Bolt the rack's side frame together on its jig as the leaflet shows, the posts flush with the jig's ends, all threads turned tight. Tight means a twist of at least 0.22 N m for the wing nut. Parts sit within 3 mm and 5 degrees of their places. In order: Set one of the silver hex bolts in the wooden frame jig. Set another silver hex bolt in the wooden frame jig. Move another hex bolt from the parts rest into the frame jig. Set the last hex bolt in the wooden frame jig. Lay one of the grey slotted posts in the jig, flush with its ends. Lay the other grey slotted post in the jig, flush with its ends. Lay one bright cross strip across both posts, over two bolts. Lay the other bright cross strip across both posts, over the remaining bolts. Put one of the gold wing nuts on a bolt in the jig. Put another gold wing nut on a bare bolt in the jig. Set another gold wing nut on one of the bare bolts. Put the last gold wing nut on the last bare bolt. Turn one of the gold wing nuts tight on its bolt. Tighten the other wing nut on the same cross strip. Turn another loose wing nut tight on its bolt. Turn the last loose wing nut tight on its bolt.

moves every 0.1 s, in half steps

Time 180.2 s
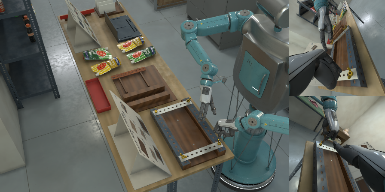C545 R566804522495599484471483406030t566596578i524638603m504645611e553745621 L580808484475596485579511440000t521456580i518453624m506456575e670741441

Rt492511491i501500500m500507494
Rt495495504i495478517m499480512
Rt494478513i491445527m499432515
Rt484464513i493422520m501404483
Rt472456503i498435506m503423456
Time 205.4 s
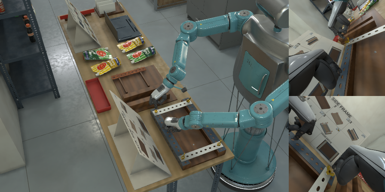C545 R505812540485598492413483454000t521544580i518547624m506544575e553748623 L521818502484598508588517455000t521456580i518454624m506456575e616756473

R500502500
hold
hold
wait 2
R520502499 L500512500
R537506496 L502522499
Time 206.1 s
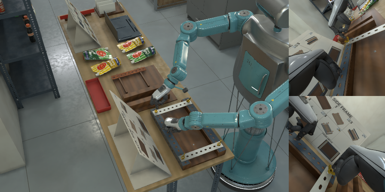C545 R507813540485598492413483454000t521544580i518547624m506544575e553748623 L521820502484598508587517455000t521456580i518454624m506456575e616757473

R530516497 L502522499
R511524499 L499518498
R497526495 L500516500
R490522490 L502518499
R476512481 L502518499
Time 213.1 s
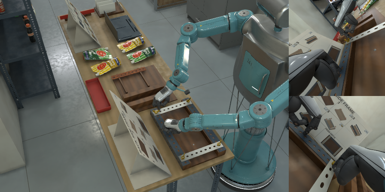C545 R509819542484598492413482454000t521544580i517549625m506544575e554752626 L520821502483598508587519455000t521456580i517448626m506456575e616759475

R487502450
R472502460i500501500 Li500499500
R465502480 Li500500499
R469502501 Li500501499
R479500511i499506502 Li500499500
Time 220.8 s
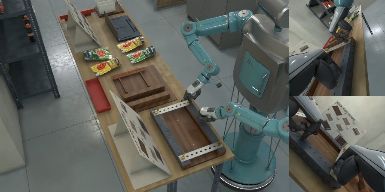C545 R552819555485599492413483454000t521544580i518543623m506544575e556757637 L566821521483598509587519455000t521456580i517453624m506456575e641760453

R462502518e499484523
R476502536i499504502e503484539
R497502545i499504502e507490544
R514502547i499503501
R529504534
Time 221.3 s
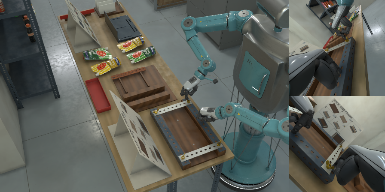C545 R549818563484598492413482454000t521544580i517550625m506544575e557754646 L566821521483598509587519455000t521456580i517453624m506456575e641760453

R540504515
R538504487
R527504465 Li498487503
R507504453
R486502453e491500453
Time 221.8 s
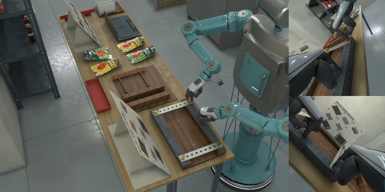C545 R555819558485598492413483454000t521544580i518545624m506544575e556758640 L566821521483598508587519455000t521456580i517452624m506456575e641760453

R469502467i500502501e492490472 Li498488503
R458500486i499502501
R463502511
R472502533i499504501
R492502545i499504501 Li498489502
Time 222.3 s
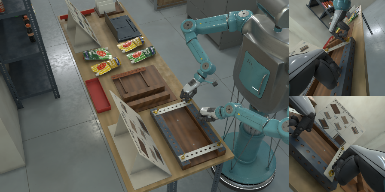C545 R547819559485598492413482454000t521544580i517546624m506544575e556755641 L566821521483598509587519455000t521456580i517452625m506456575e641760453

R512502548 Li498490502
R529504537i499504501 Li498489502
R540506520e504506507
R539504493e498510476
R531502470e494512458 Li498487503
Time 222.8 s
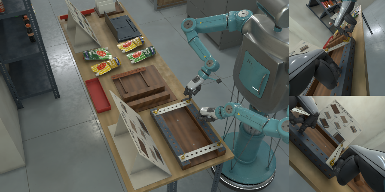C545 R554819563484598492413482454000t521544580i517549625m506544575e557756645 L566821521483598508587519455000t521456580i517453624m506456575e641760453

R512502455
R491502453
R471502463
R460502480
R462502502i499505502
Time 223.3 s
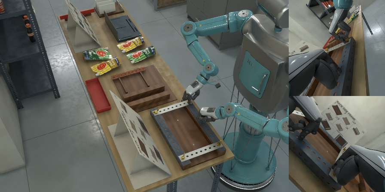C545 R551819555485598492413483454000t521544580i518545624m506544575e556757637 L566821521483598509587519455000t521456580i517452625m506456575e641760453

R472502520
R486502525
R496502527i499505502e502490521
R501502527 Li498487503
R500502525
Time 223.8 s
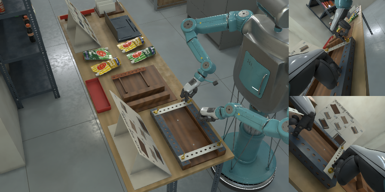C545 R548819559485598491413482454000t521544580i517551626m506544575e556755643 L567821521483598509587519455000t521456580i517452625m506456575e641760453

R500504518502502499500
R499504514i500498499
Li498488503
hold
R496504509i500495498
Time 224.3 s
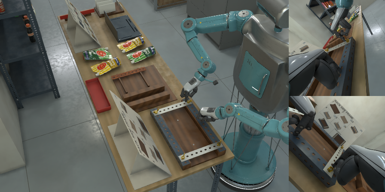C545 R549819560485598491413482454000t521544580i517552626m506544575e556755644 L566821521483598509587519455000t521456580i517451625m506456575e641760453

R492502498i500494498 L499512498i498489503
R489498488 L499504498i498490503
R493482488i500497499 L498488501i498490502
R498462496 L500470500i498492502
R498442505 L505448497i501505499
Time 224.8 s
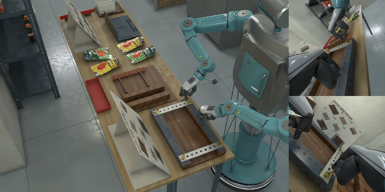C545 R547814559485599492413483454000t521544580i518545624m506544575e555753642 L566817521484598508587518455000t521456580i515441627m506456575e641758452

R495430516e496456522 L511434492i501508498
R484422538e503444548 L527422483i502510497e524446473
R473420564 L545418474e542442469
R465432584 L565428465e569448463
R461450593 L576446460i500503499
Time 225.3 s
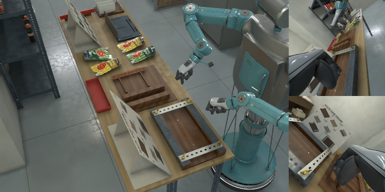C545 R540794573485598492413483454000t521544580i518545624m506544575e559740658 L578798515484598508587518455000t521456580i517452624m506456575e651745445

R466472581 L566468463
R475488559 L548484472
R483496536 L531494481
R489498522 L518500488
R495500512 L511502494
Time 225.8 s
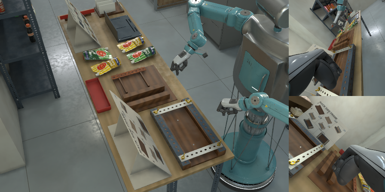C545 R535791585485599492413483454000t521544580i518545624m506544575e568737673 L588794509484598508587518455000t521456580i518454623m506456575e666741441

L504502498
hold
hold
hold
hold
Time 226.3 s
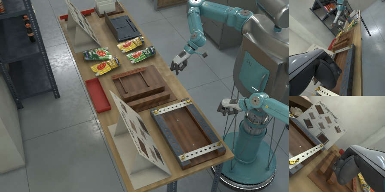C545 R535792586485599492413483454000t521544580i518545624m506544575e568737674 L588794509484598508587517455000t521456580i518454623m506456575e666741441

hold
hold
hold
hold
hold
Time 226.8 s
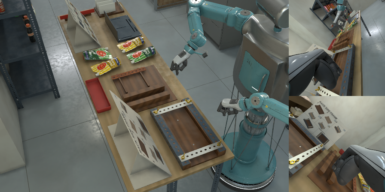C545 R535792586485599492413483454000t521544580i518545624m506544575e568737674 L588794509484598508587517455000t521456580i518454623m506456575e666741441

done
